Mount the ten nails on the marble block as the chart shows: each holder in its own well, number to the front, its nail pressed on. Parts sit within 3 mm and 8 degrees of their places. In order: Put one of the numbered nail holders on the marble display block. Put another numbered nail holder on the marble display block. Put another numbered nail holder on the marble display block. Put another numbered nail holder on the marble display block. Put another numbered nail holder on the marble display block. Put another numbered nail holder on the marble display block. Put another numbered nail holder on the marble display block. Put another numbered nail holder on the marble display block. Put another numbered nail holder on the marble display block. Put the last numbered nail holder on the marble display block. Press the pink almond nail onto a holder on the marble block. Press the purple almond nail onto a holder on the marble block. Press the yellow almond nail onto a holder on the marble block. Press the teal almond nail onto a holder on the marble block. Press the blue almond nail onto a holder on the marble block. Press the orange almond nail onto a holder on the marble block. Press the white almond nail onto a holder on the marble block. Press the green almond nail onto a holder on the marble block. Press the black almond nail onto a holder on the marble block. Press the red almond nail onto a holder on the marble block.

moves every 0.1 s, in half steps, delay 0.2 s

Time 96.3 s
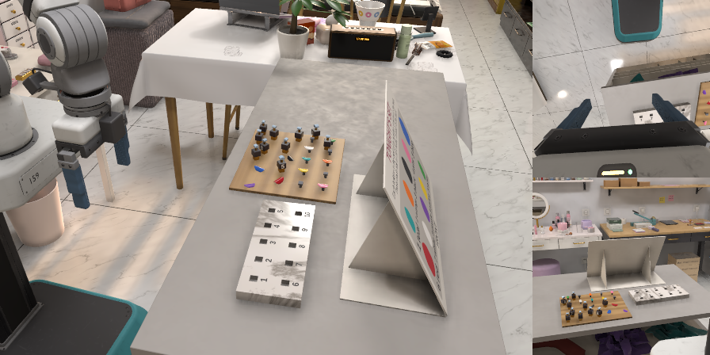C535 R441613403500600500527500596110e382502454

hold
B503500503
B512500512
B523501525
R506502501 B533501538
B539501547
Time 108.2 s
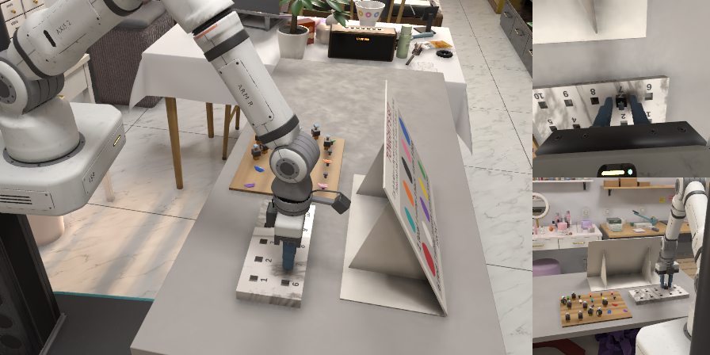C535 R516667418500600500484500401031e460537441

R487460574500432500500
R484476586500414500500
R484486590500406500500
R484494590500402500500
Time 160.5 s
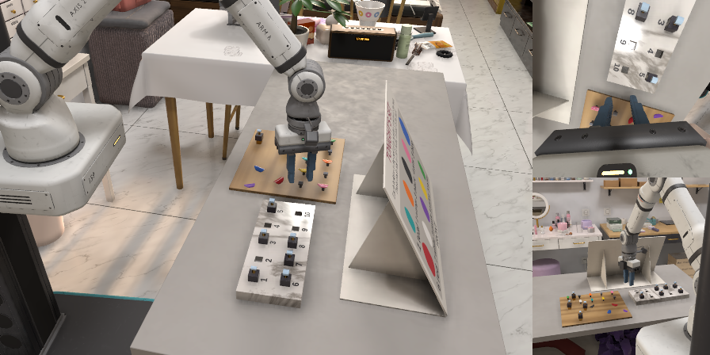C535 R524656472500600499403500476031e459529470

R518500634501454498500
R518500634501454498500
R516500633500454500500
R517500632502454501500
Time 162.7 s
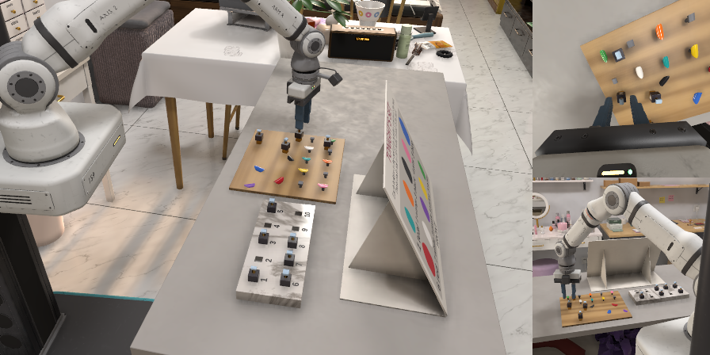C535 R529661541500600500454500411031e462545509

R500530500
R503532499
R500526500
R500518500
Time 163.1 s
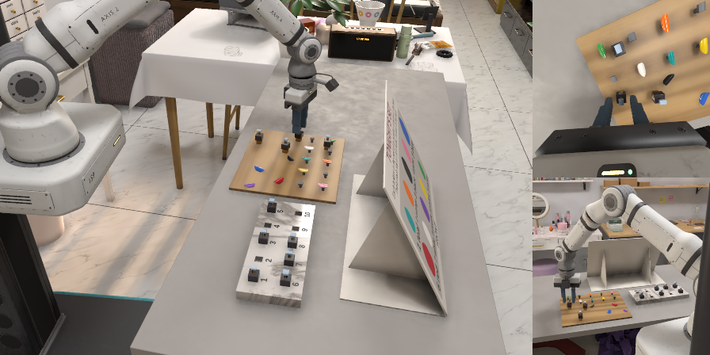C535 R527666542500600500455500411031e463547510

hold
R500502500
hold
R498500499500500500483
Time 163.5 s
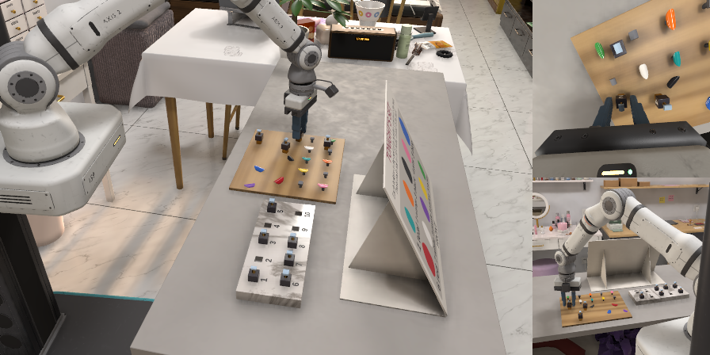C535 R527669542500600500454500411031e464550511

hold
hold
R500498500
hold
hold
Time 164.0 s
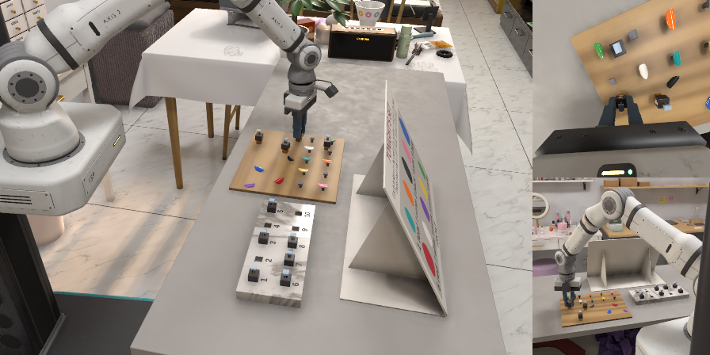C535 R527669542500600500454500411018e464550511

R500500500500500500495
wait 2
R500494500
R500484500
R498466499500506500500
R496450494500516500500
R494442477500542500500
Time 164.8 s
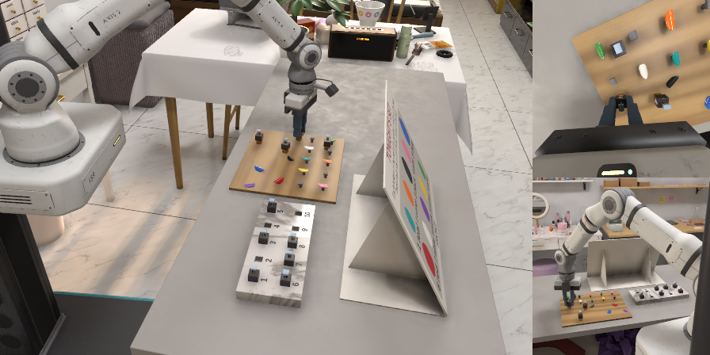C535 R527668542500600500454500411018e464549511

R492444458500570500500
R488456443500590500500
R484468434500598500500
R483482427500600500500
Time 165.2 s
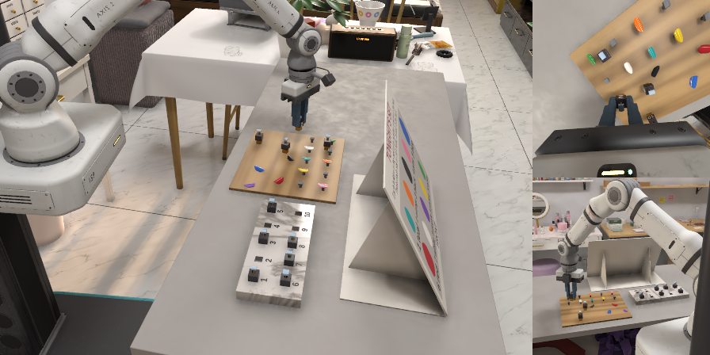C535 R526658538500600500431500427018e460541507

R484490425502600501500
R484496425502600501500
R484498425499600502500
R482500424499600502500
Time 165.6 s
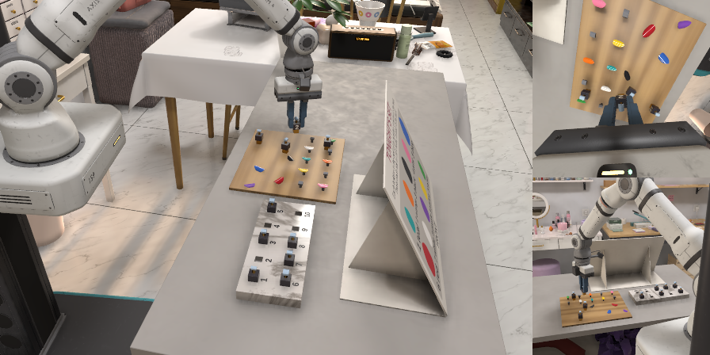C535 R523653523500600500401500489018e457533498

R484500425499600502500
R485500423500602500500
R485498423500602500500
R482498424500600500500
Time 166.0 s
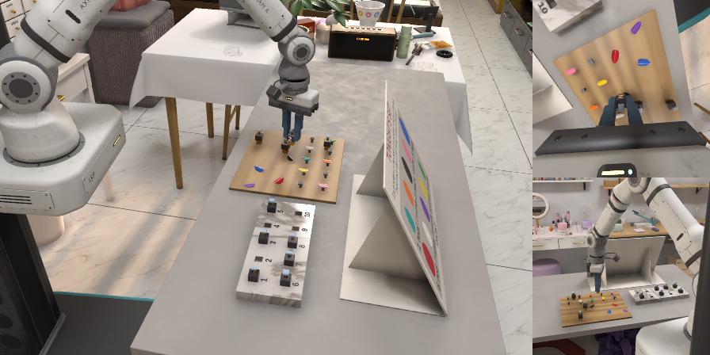C535 R520653510500600500413500549018e456529490

R482500424499600502500
R484500425499600502500
R484500425500600500500
R484500425500600500500
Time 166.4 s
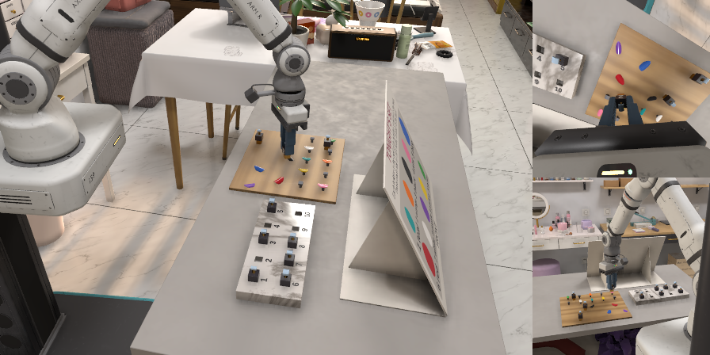C535 R516653492500600500476500597018e454525482

R482498424500600500500
R484498425500600500500
R484500425499602502500
R484500425499602502500
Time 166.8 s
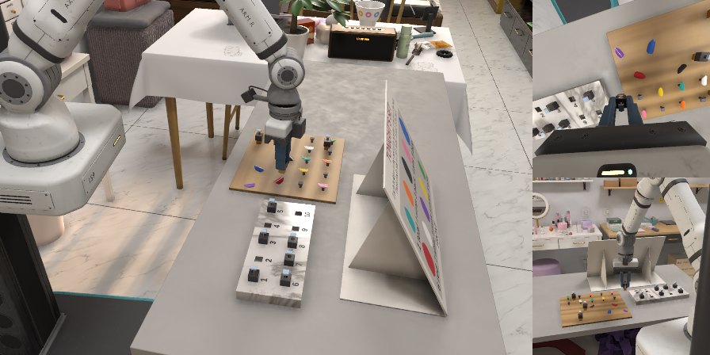C535 R513653476500600501546499589018e453523474

R485500423500600500500
R482498424500600500500
R482498424500600500500
R484500425498600499500
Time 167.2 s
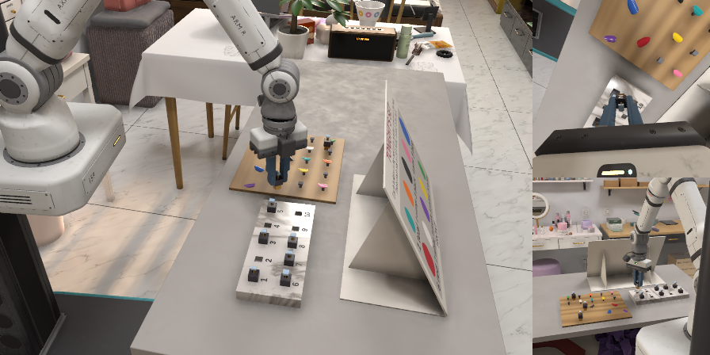C535 R510653461500600501593500537018e451522466

R485500423497600501500
R484500425499600502500
R484502425500602500500
R484506425500602500500
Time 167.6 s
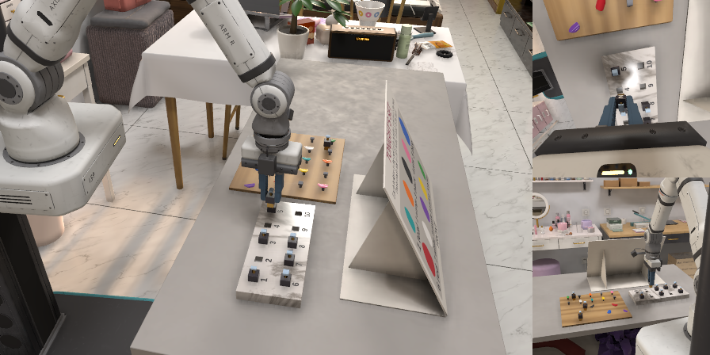C535 R506653445500600500594500467018e449521457

R484510425500600500500
R486520430500600500500
R488528440498598499500
R490534462498584499500
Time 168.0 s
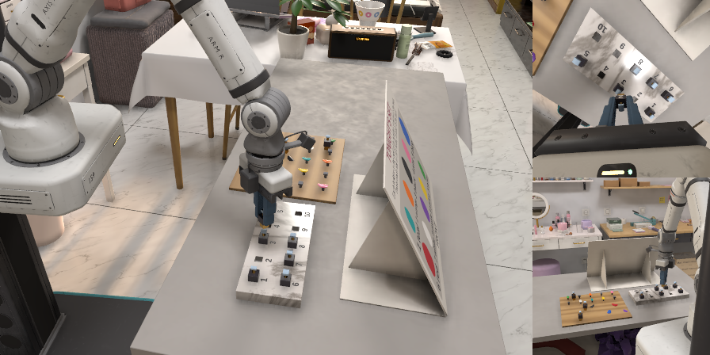C535 R503654430500600501549501413018e448522449

R495532479500564500500
R496524494500538500500
R499512497500516500500
R500506500500504500500
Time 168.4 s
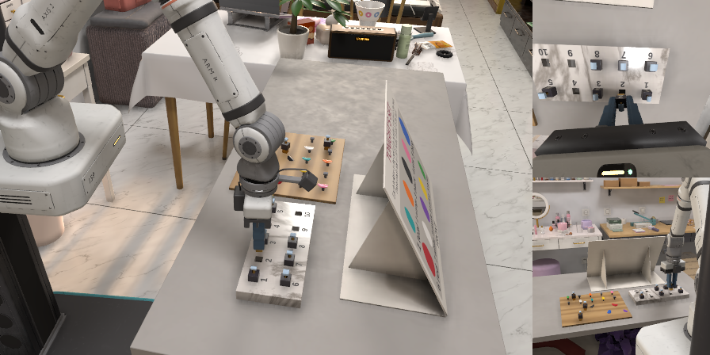C535 R501660421500600500491500400018e451527443

hold
R500502500
hold
hold
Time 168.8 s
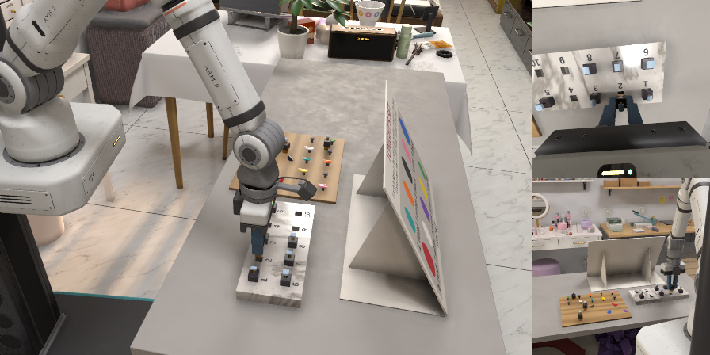C535 R501663420500600500483500401018e452528442

R500504500
R500510500
R500516500
R500520500
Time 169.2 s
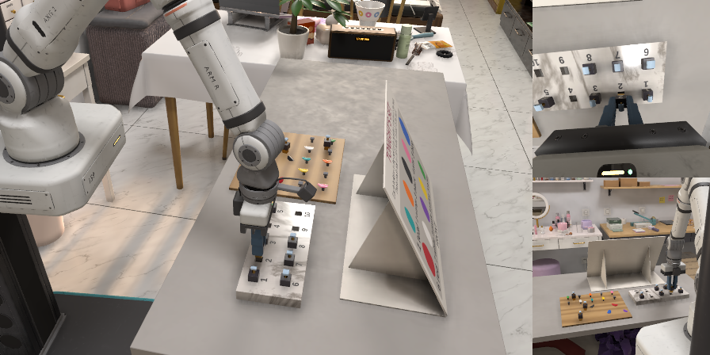C535 R501663420500600500484500401018e452528442

R500520500
R500518500
R500510500
hold
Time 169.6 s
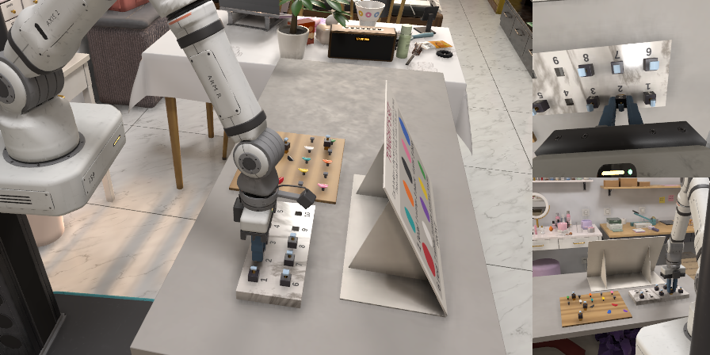C535 R501667420500600500484500401018e454530441

hold
hold
R500500500500500500513
hold
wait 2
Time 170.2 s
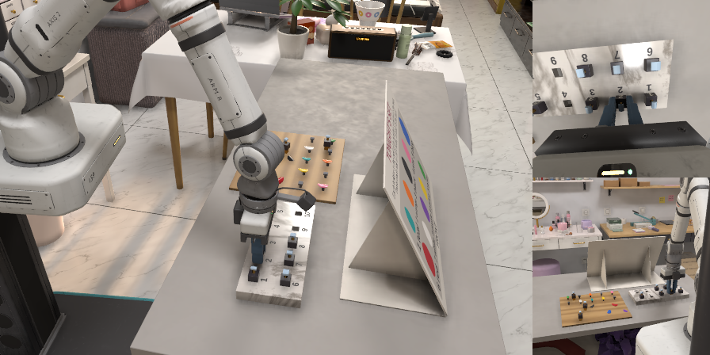C535 R501668420500600500484500401018e454531441

hold
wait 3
R500490500
R500478504
R503454526500494500500
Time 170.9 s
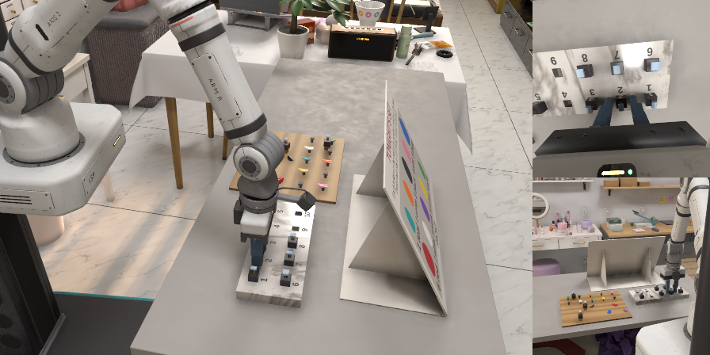C535 R501668420500600500484500401031e454531441

R507440553500484500500
R513446589500456500500
R517468614500428500500
R520486629500408500500
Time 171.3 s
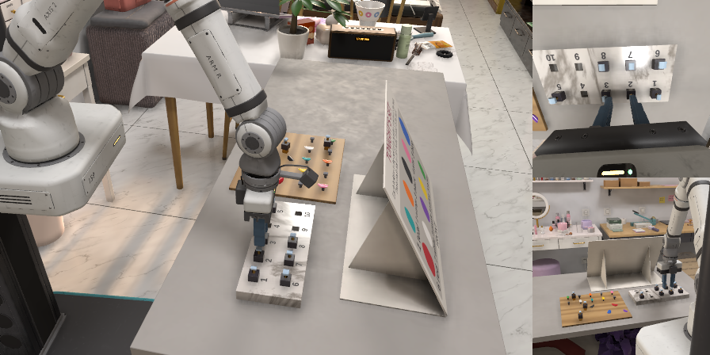C535 R502658428500600500492500400031e451526445

R519496632500400500500
R519498632500398500500
R521500632500398500500
R521500632500398500500
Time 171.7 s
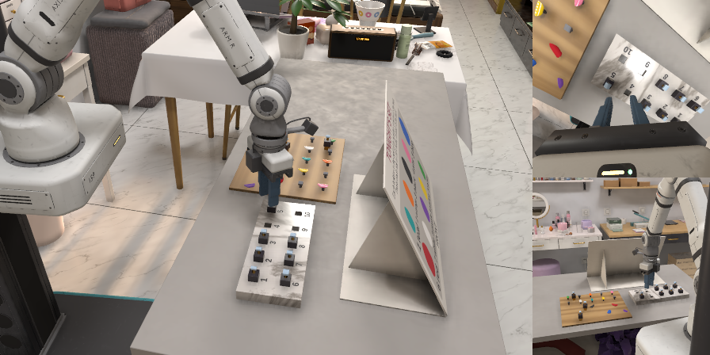C535 R506656454500600500554500416031e451522460

R521500632502396501500
R519500632502396501500
R519500632502398501500
R520500633500398500500
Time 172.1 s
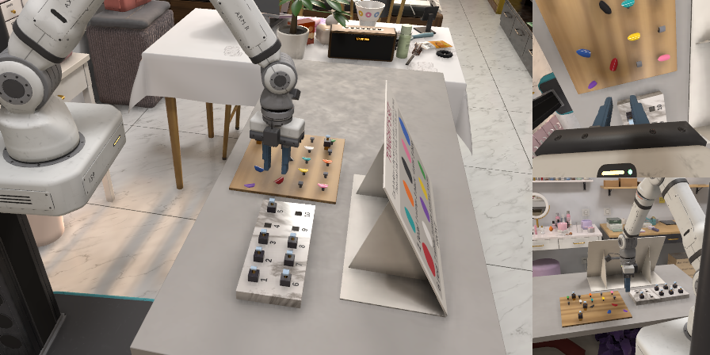C535 R510656481500600500597500475031e453523475

R521500632501396498500
R520504626503396499500
R518508616502400501500
R513514594500414500500
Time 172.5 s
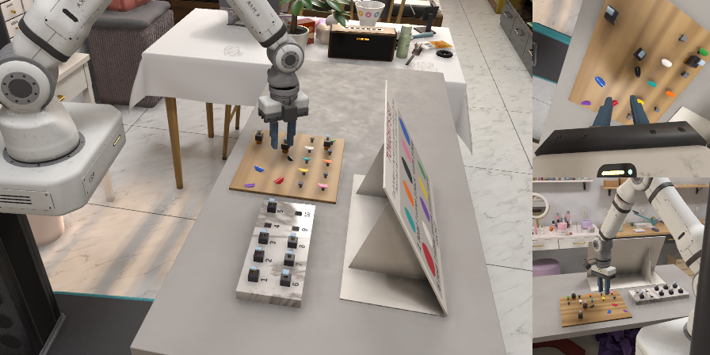C535 R514656505500600499593500538031e454527490

R510520570500434500500
R506518537500460500500
R503514513
R500508500503496499500
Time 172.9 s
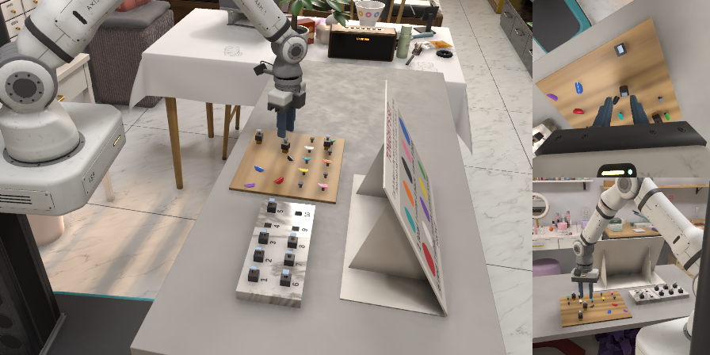C535 R517658525500600499554501584031e456533500

hold
R500502500
hold
R500500500
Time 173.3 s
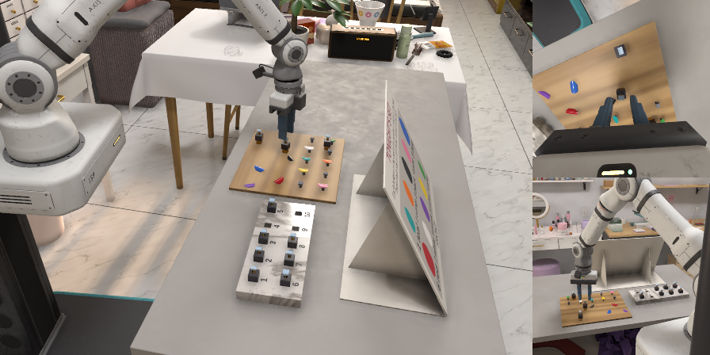C535 R517661527500600500547500588031e457535502

hold
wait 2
R500510500
R501520498500498500500
R501532498
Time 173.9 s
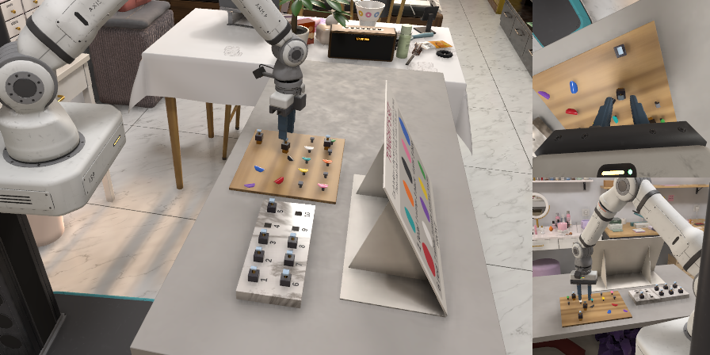C535 R517661527500600500547499588031e458535501

R501536498500498500500
R500532500
R500520500
hold
